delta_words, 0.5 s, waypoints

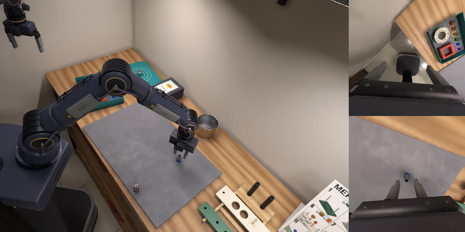R 129 861 570, -1 100 0, 90 1 -44, 38. L -596 637 942, 0 100 0, 99 0 -11, 110. Base. Camera 1791, 9 73 68, 99 -12 0

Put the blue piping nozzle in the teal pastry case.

R down 46 away 2 tipaway 0 L right 0 B500500500
